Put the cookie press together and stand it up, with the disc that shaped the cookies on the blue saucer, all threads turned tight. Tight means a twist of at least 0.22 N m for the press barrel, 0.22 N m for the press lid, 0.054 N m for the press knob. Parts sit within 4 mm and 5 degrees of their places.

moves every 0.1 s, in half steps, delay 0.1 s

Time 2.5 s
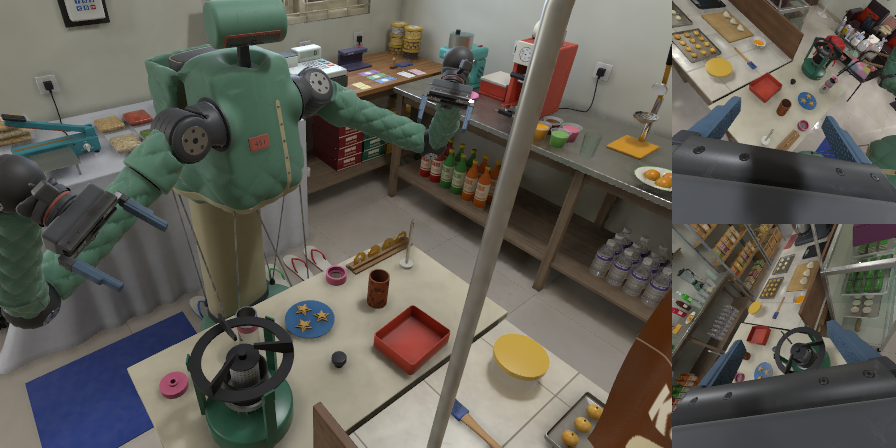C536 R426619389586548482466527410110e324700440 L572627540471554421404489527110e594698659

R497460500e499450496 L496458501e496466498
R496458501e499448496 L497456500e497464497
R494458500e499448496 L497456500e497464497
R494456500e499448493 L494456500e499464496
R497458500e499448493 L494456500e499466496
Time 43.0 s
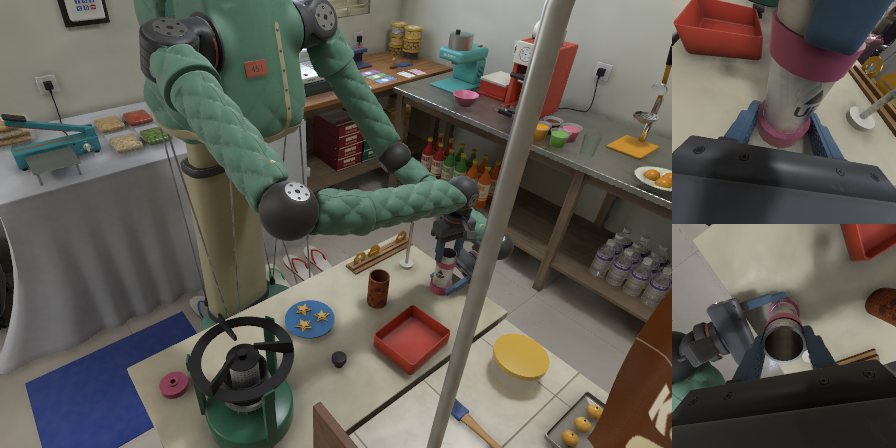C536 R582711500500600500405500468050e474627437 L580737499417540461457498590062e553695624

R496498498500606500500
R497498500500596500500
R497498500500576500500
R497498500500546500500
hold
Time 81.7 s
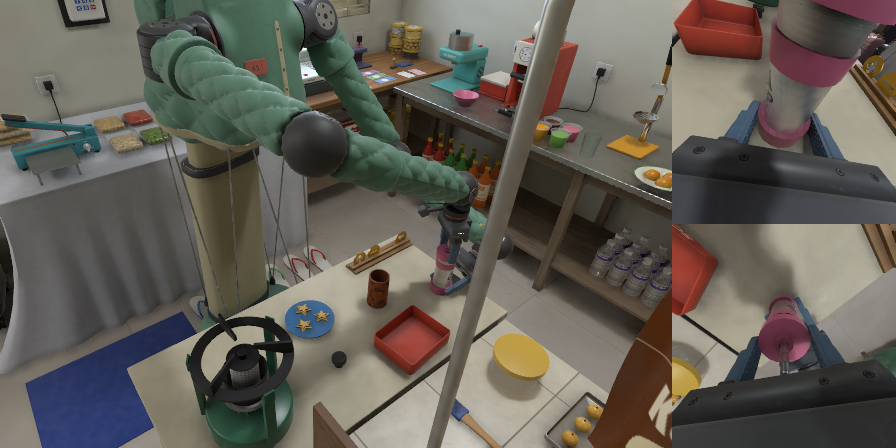C536 R582708500500600500484500599063e486592438 L580737499417540461457499590062e553695624

R494504500500498500500
hold
R497506500
R497508500
R496498501 L497498500500500500500
hold
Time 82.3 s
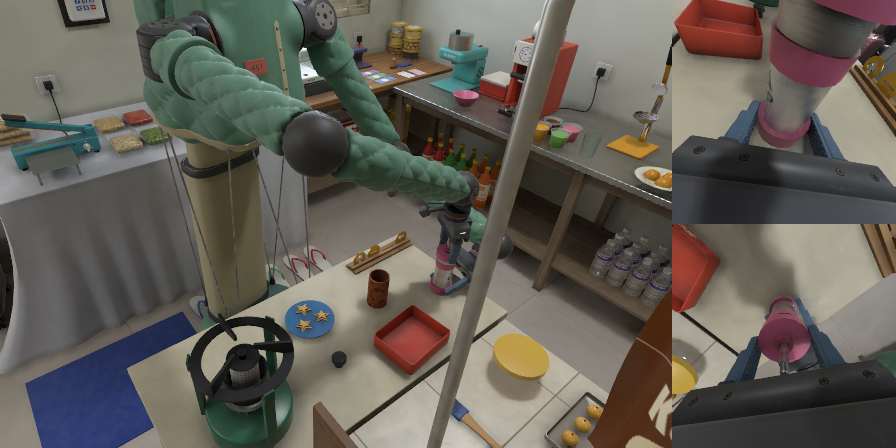C536 R582708500500600500482500598063e487592438 L580737499417541461457499590062e552695624

R497498500
hold
hold
hold
R496498501500532500500
R496498501500568500500
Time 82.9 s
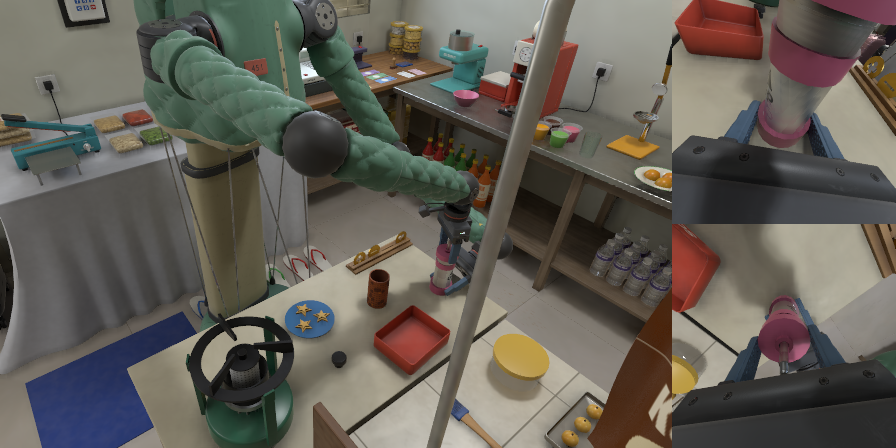C536 R582708500500600500482500598063e486592438 L580737499417541461456499590062e552695625

R497498500500592500500
R497498500500604500500e513520515
R497498500500610500500
R497498503500610500500
R499498501500608500500
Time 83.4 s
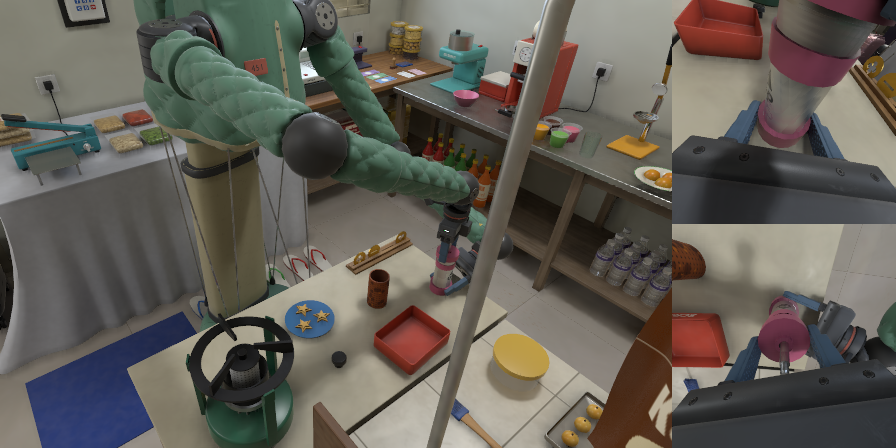C536 R582708500500600500562500578063e486593438 L580737499417541461457499590062e552695624

R497498500500614500500e513522515
R497498500500610500500
R496498501500612500500
R497498500500612500500
R497498500500612500500e513520515
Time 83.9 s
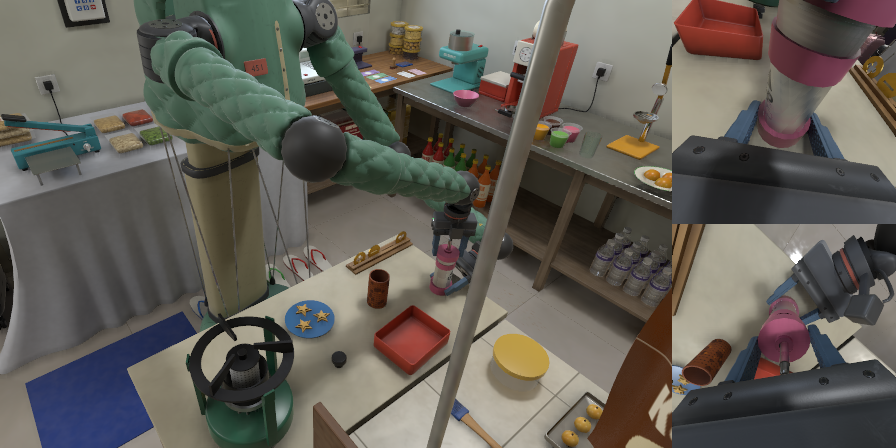C536 R582708500500600500599500487063e486594438 L580737499417540461457499590062e552695624

R497498500500612500500
R497498500500614500500
R497498500500614500500
R497498500500612500500
R497498500500610500500e515520516
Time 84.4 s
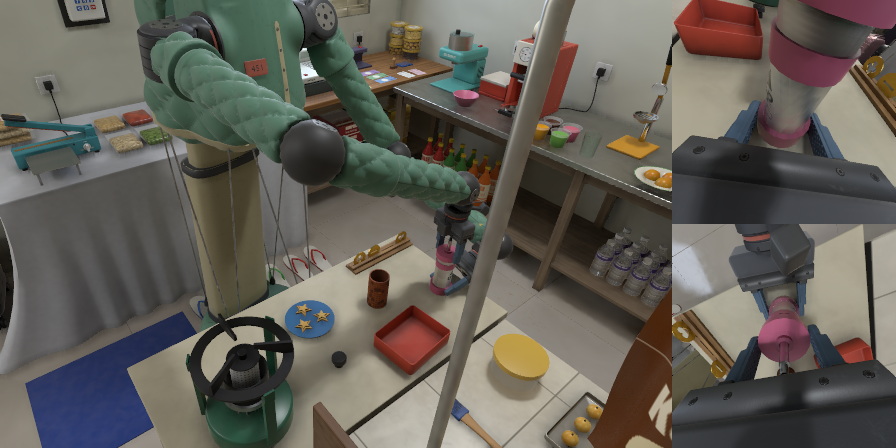C536 R582708500500600500538500408063e485596438 L580737499417541461457499590062e553695625

R497498500500612500500
R497498500500612500500
R497498500500612500500
R497498500500610500500
R494498500500612500500e508524512
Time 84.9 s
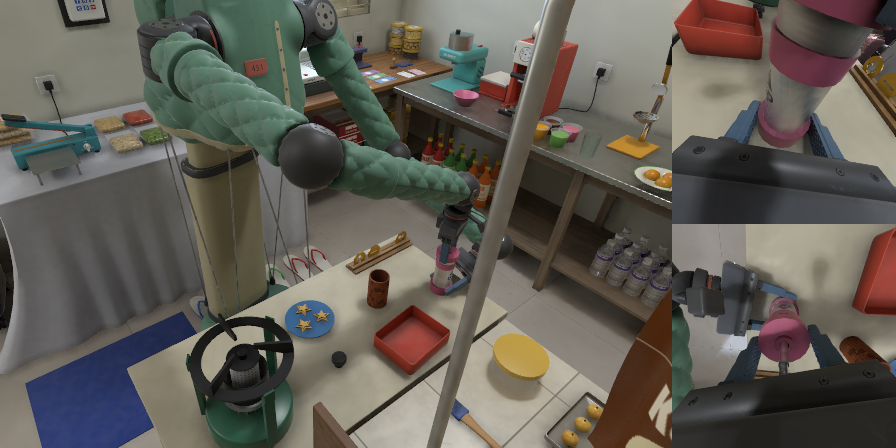C536 R582709500500600500440500420063e484598437 L580737499417540461457499590062e552695624

R494498500500612500500
R496498501500612500500
R496498501500610500500e509526513
R497498500500598500500
R497498500500586500500
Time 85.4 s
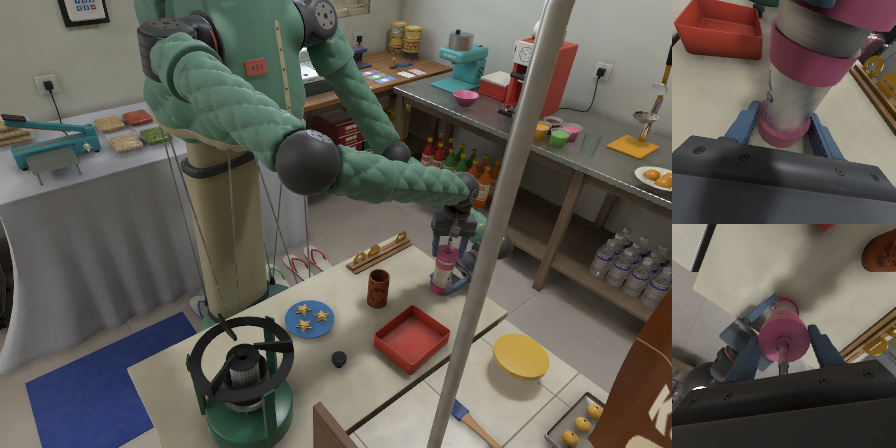C536 R582709500500600500401500511063e483600437 L580737499417541461457499590062e552695624

R497498500500554500500
R496498501500518500500
hold
hold
R497498500
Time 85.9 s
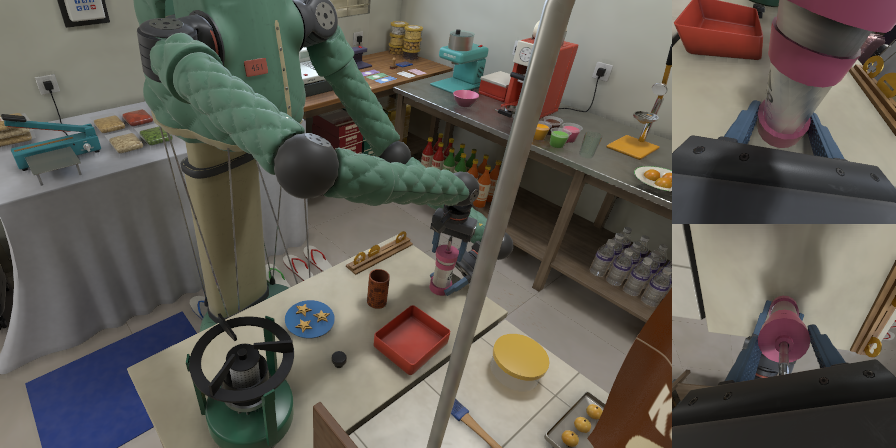C536 R582709500500600500414500550063e483602436 L580737499417540461457499590062e552694624

hold
R497496500
hold
hold
R496496501500500500513
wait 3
R497498500500486500500
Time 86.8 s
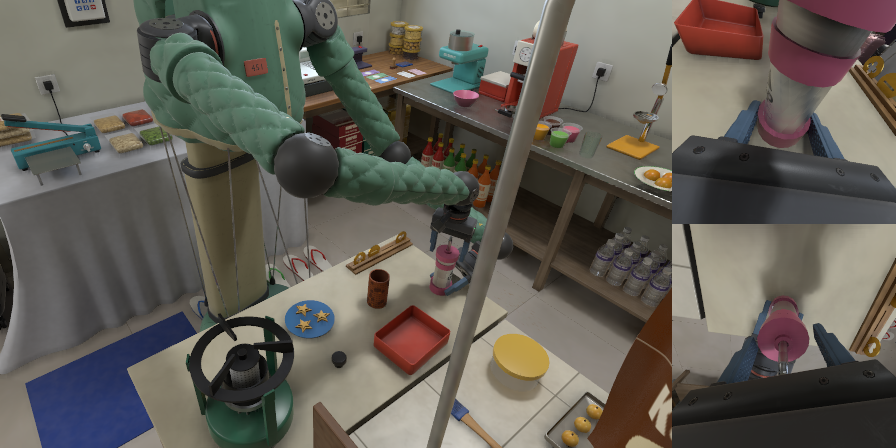C536 R582708500500600500414500550076e483602436 L580737499417541461457499590062e552694624

R497498500500458500500
R497498500500430500500e518504516
R497498500500408500500
R497498500500398500500
R497498500500396500500
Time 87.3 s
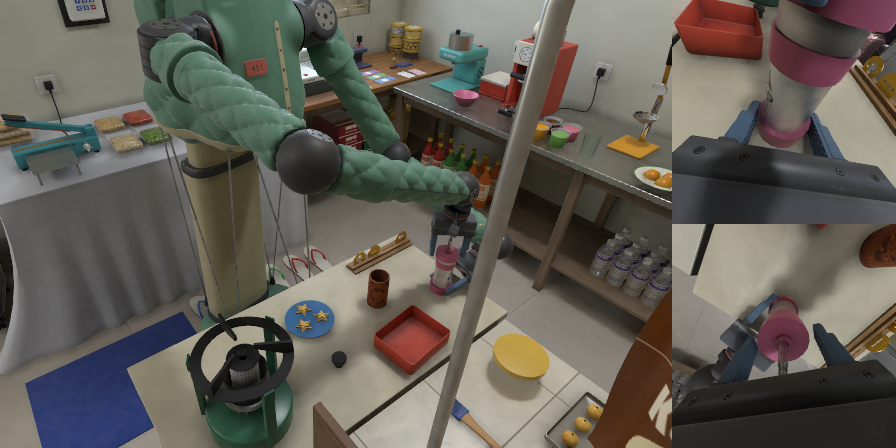C536 R582708500499600500400499496076e484600437 L580737499417541461457499590062e552695625

R497498500500394500500e519502518
R497496500500394500500
R497496500501394499500
R496498501501396499500
R497498500500396500500
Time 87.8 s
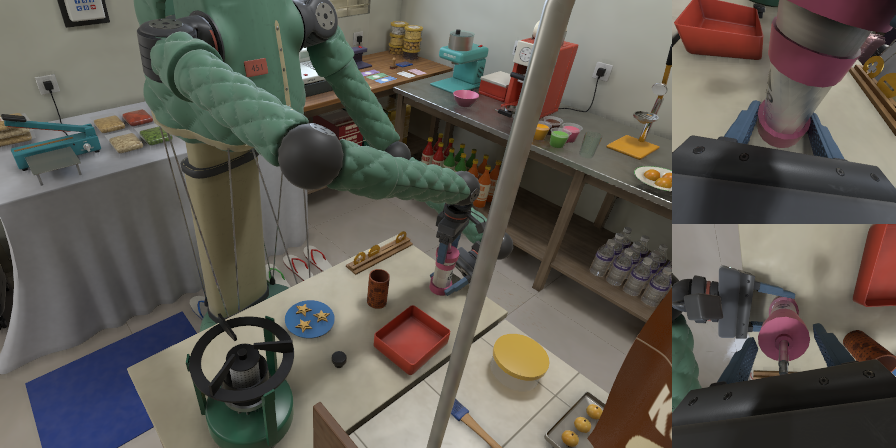C536 R582708500500600500449500414076e484597437 L580737499417541461457499590062e552695624

R497498500500394500500e520510519
R497498500500394500500
R497498500500396500500
R497498500501396499500
R497498500501394499500e518506516
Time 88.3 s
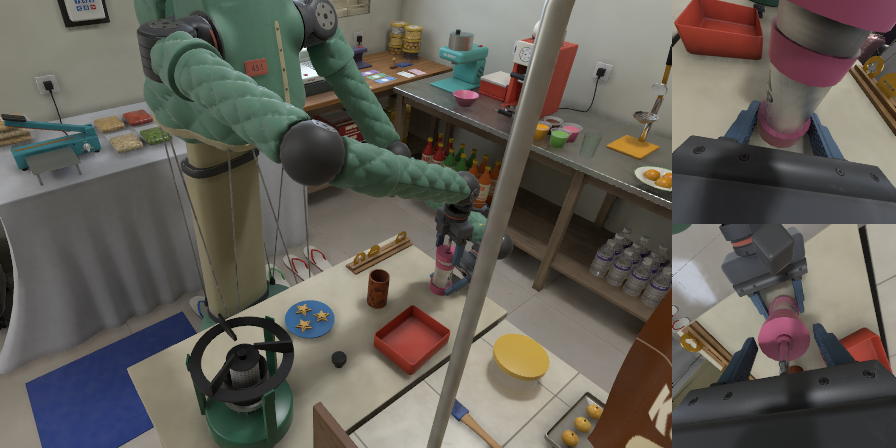C536 R582708500499600500545500411076e485596438 L580737499417541461457499590062e552695625

R496498501500396500500
R497498503500394500500
R497498500500402500500
R496498498500412500500
R497498500500438500500
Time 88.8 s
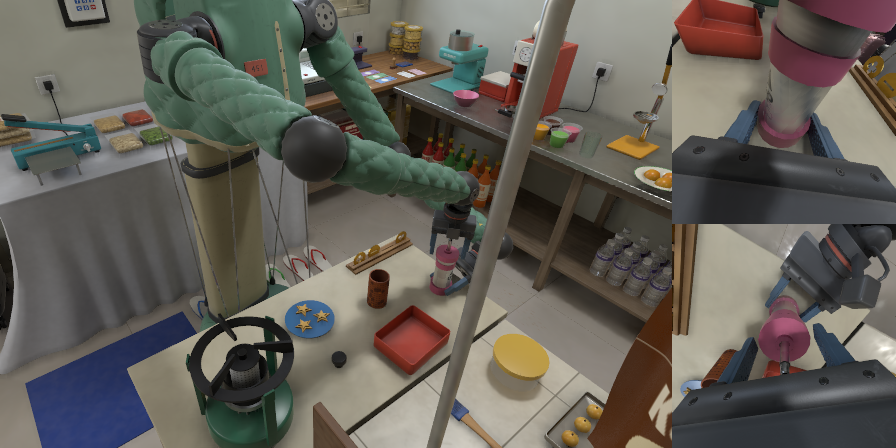C536 R582708500500600500599500485076e486594438 L580737499417541461457499590062e552695625

R497498500500470500500
hold
hold
R497498500500500500479
hold
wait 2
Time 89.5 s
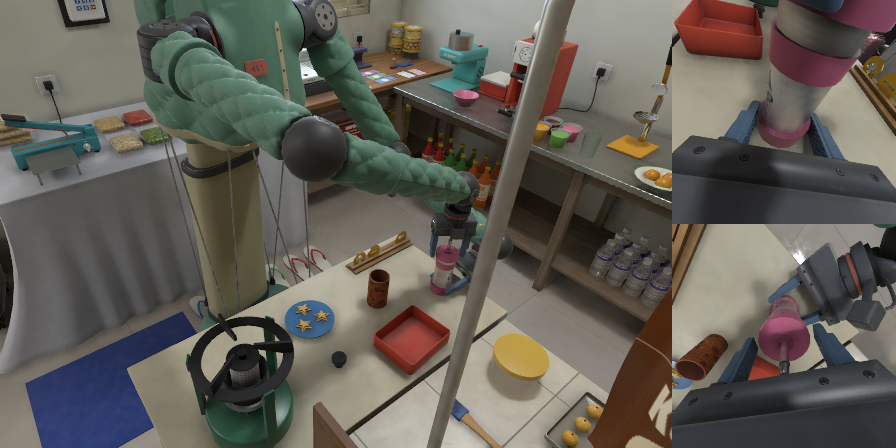C536 R582708500499600500600501506074e486594438 L580737499417541461457499590062e553695625

hold
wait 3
R496498501501504499500
R496498501501528499500
R496498501500556500500
R497498500500580500500e515520516
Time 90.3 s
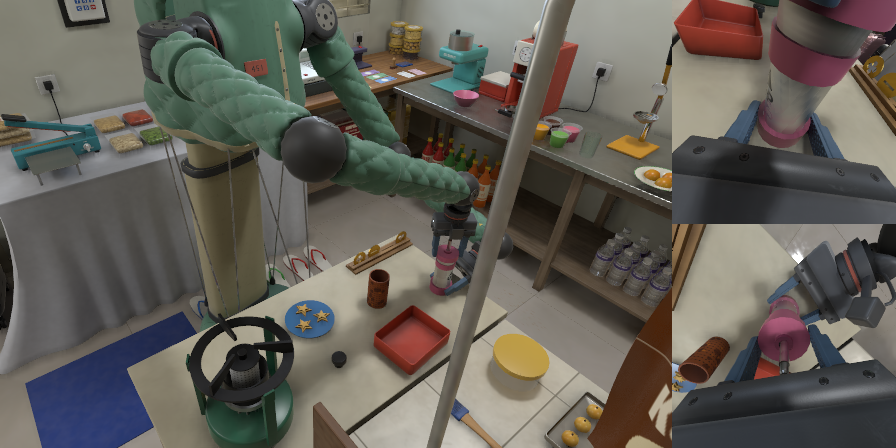C536 R582708500500600500600500497063e486594438 L580737499417541461457499590062e553695625

R497498500500600500500
R497498500499604499500
R496498501499606499500
R496498501499604499500e513522515
R497498500500606500500
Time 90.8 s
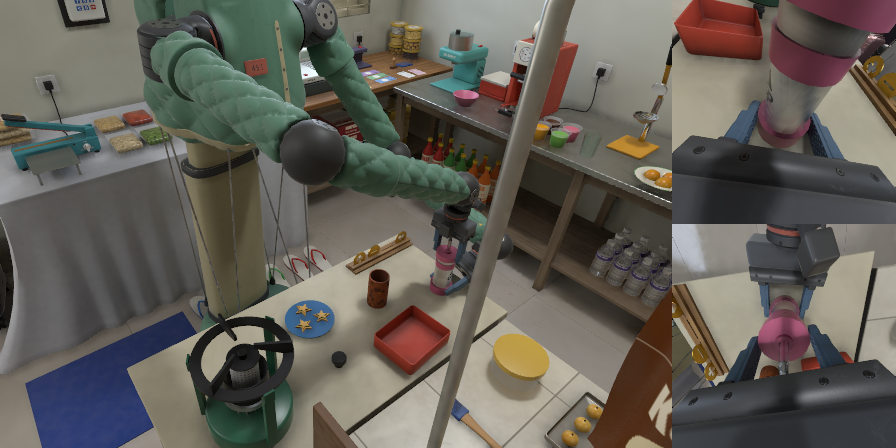C536 R582709500500600500560500420063e485596437 L580737499417540461457499590062e552695624

R497498500500608500500
R497498500500608500500e513520515
R497498500499604501500
R497498500499604501500
R497498500499606501500
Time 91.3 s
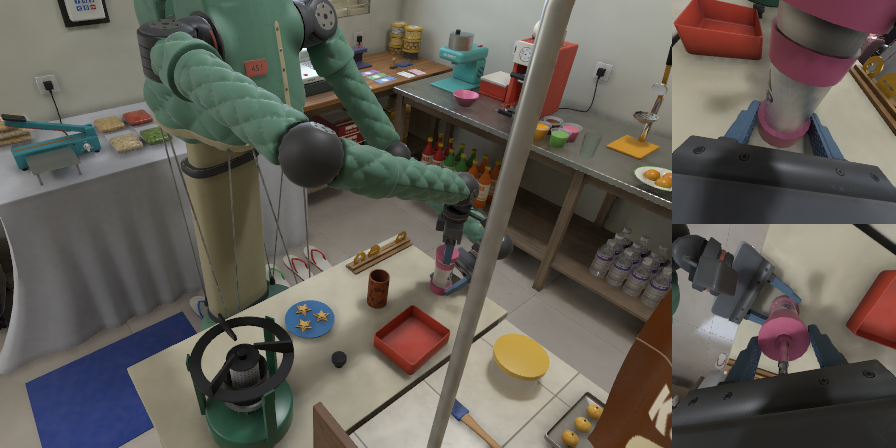C536 R582709500500600501467500406063e485597437 L580737499417540461457499590062e552695624

R496498498500606500500
R496498498500608500500e513522515
R494498500499606501500
R496498501499608501500
R497498500500604500500 L499498501
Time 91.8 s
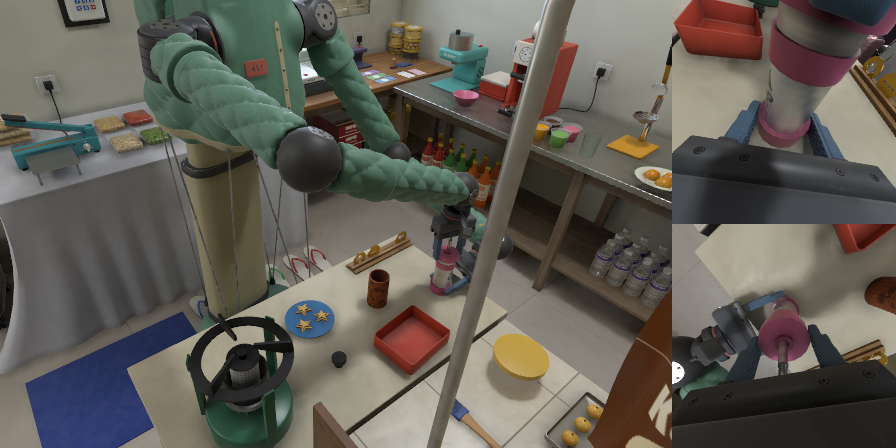C536 R582709500500600500403500477063e484599437 L580737499417540461457499590062e552695625

R497498500501592501500
R496498498501580501500e516520518
R494498500499546501500
R496498501499518501500
hold
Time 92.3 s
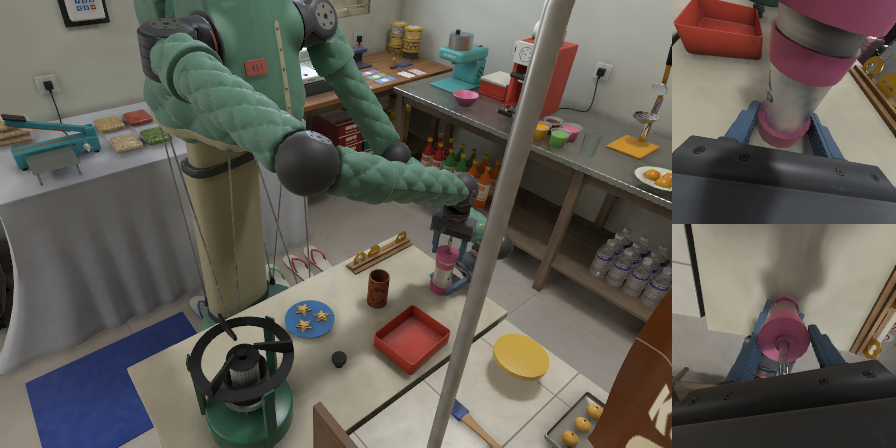C536 R582709500501600500413501550063e483601436 L580737499417541461457498590062e552695624

R497498500501500501500
hold
R496498498501500501513
hold
hold
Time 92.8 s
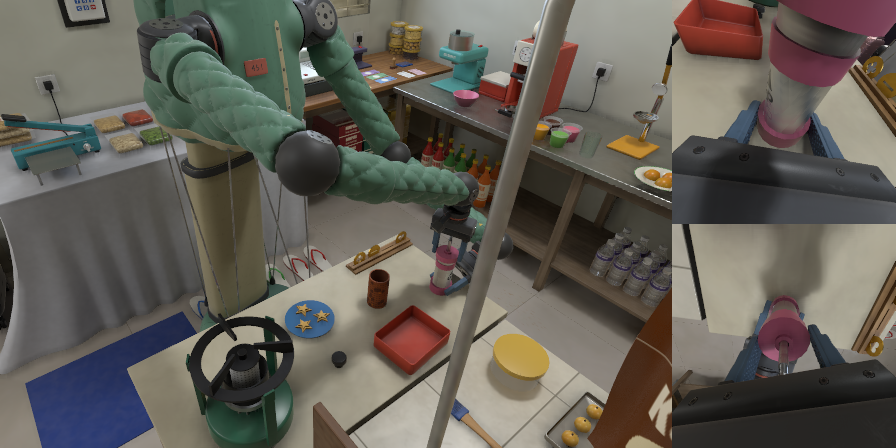C536 R582709500500600500414500551063e483601437 L580737499417540461457498590062e552695624

hold
R496496501500496500500
R496498501500472500500
R497498500500442500500
R497498500500418500500
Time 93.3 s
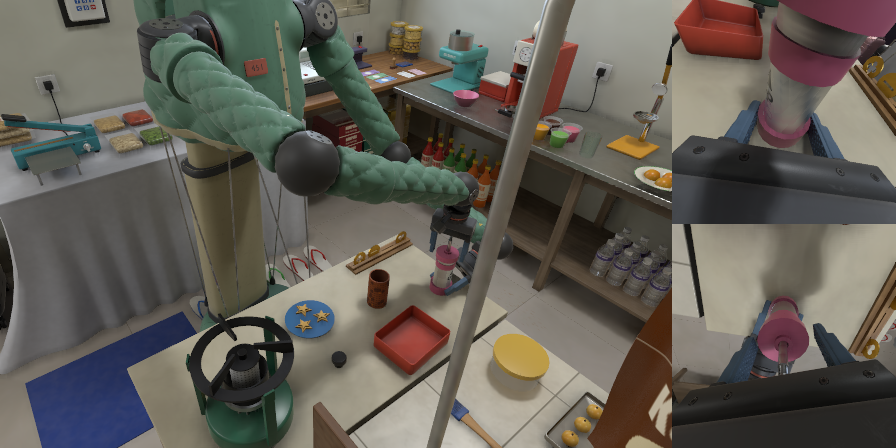C536 R581709500500600500410500544076e483601436 L580737499417540461457499590062e552695625

R497496500499402499500
R497498500499396499500
R499498501500394500500e519506518
R497498500500392500500
R497498500500392500500
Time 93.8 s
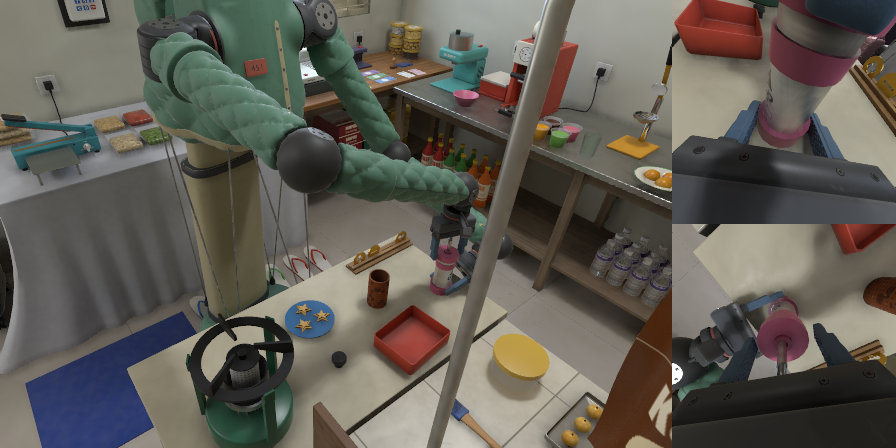C536 R582709500500600500409500458076e484599437 L580737499417540461457499590062e552695625

R496498501500392500500
R497498500500392500500e519504518
R497498500500394500500
R497496500500394500500
R496498501500394500500
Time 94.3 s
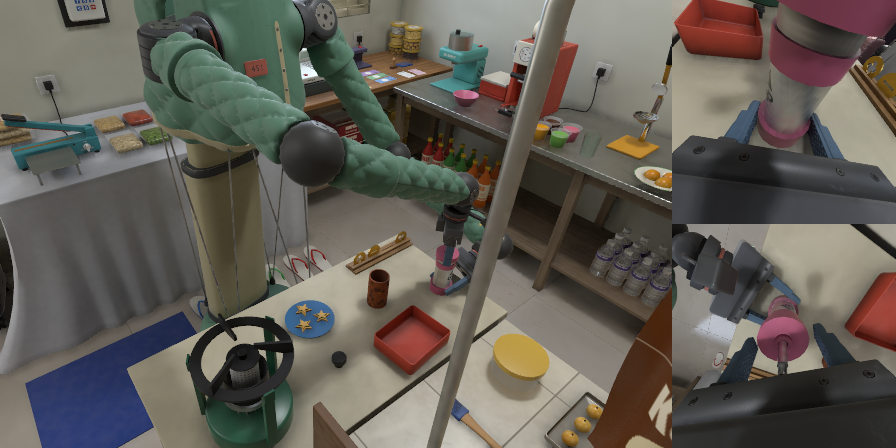C536 R582709500500600500488500401076e485596438 L580737499417540461457499590062e552695625

R497498500500394500500
R497498500500392500500
R497498500500392500500e515512516
R497498500500392500500
R497498500500394500500
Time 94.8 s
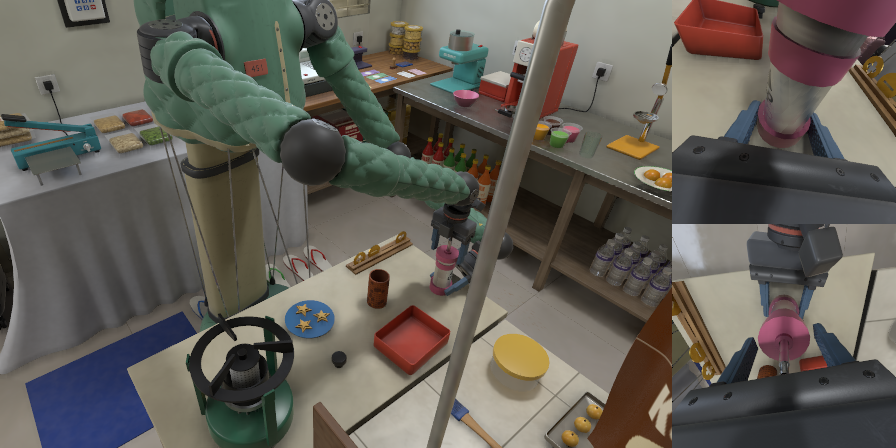C536 R581709500500600500576500436076e486595438 L580737499417540461457499590062e552695625

R496500501500408500500e513516515
R496498501500422500500
R497498500500452500500
hold
R497498500500498500500
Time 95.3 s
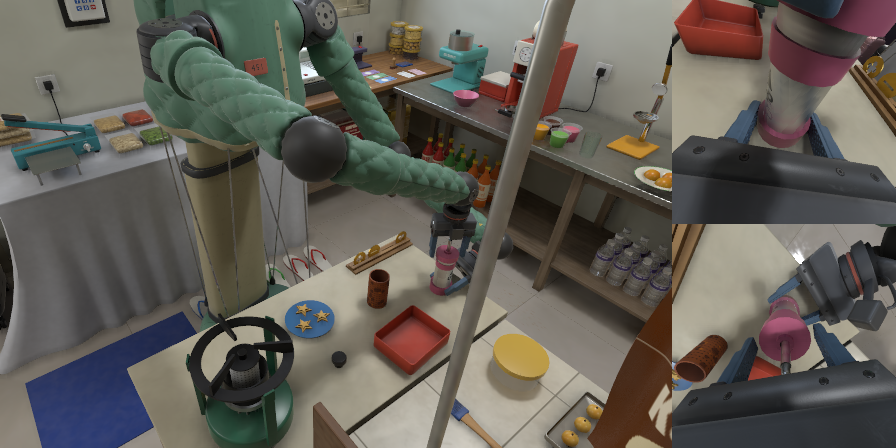C536 R581709500500600499600500507076e486594438 L580737499417540461457499590062e552695625

hold
R497498500500500500479
hold
hold
hold
R496498501
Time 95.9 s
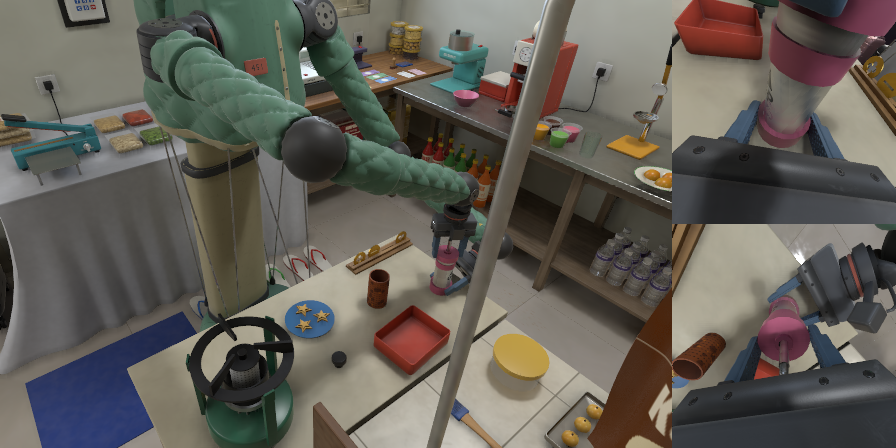C536 R582709500500600500600500508063e486594438 L580737499417540461457499590062e552695625

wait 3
R496498501500504500500
R497498500501528499500
R497498500501558499500e512520513
R497498500500586500500
R497498503500602500500
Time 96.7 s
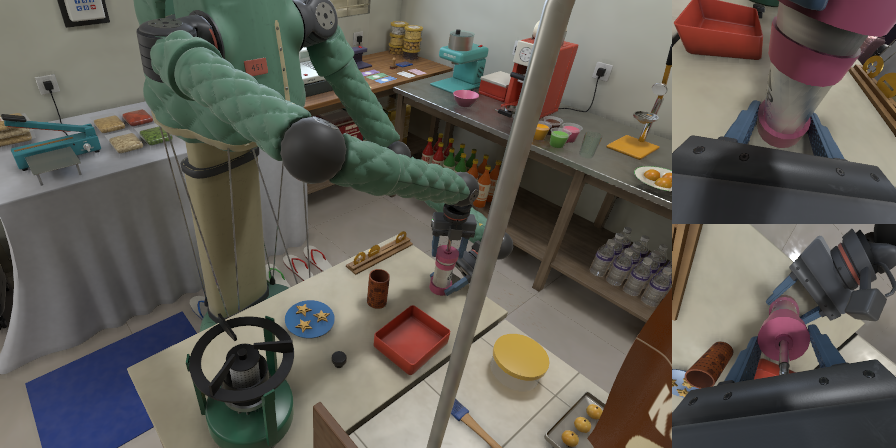C536 R582709500500600500599500486063e486595438 L580737499417541461457499590062e552695625

R496498501500608500500e513522515
R497498500500610500500
R497498500500612500500
R497498500499610499500
R497498500499608499500e513518515
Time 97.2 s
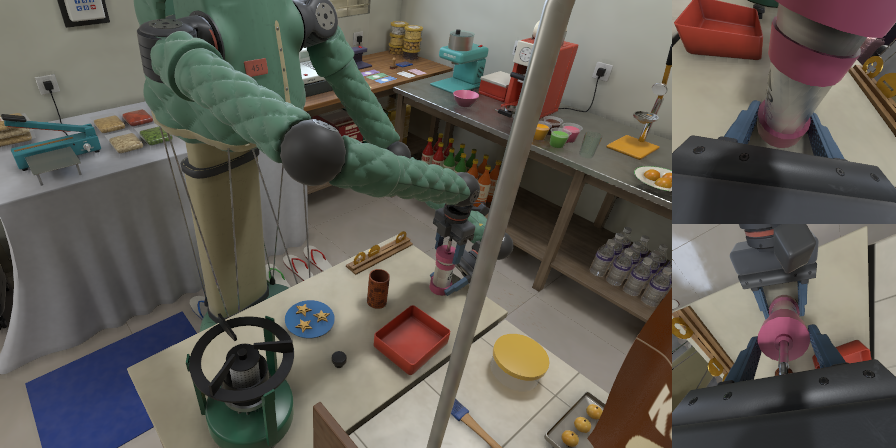C536 R582709500499600500541501409063e485596438 L580737499417540461457499590062e552695625

R497498500500608500500
R497498500500608500500
R497498500499606499500
R497498500499602501500
R496498498499588501500
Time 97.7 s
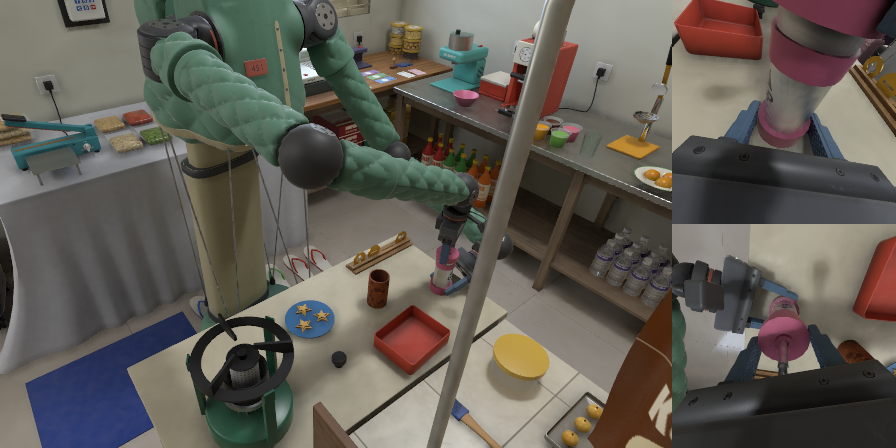C536 R582709500500600500445500417063e484598437 L580737499417540461457499590062e552695625

R496498498500576500500e513518515
R496498498500564500500
R497498500499554501500
R497498500499546501500
R496498498499542501500
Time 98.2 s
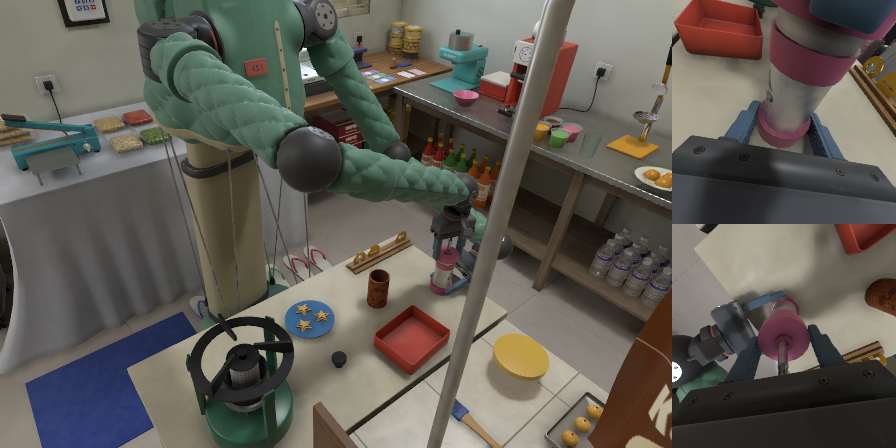C536 R582709500500600501405500470063e484599437 L580737499417540461457498590062e552695624

R496498498500536500500
R496498498500532500500
R497498500499528501500
R497498500499526501500
R497498500499522501500
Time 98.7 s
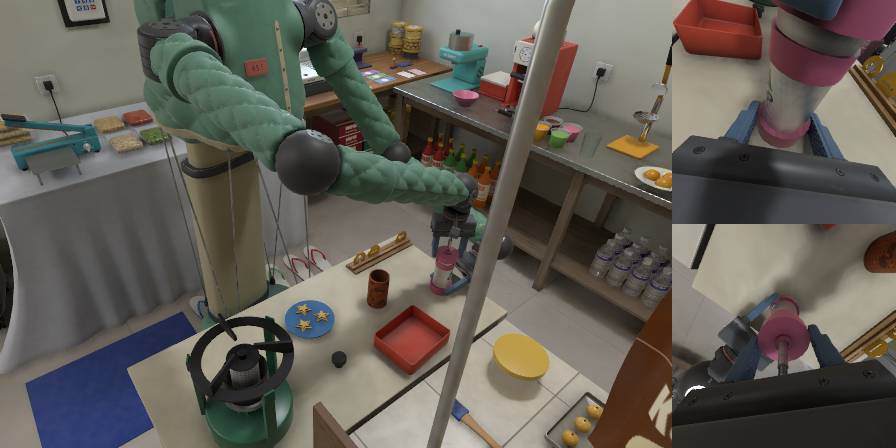C536 R582709500501600500400501502063e483600437 L580737499417540461457498590062e553695624

R496496498500516500500
hold
hold
hold
R497498500499502501513 L499498501500498500526
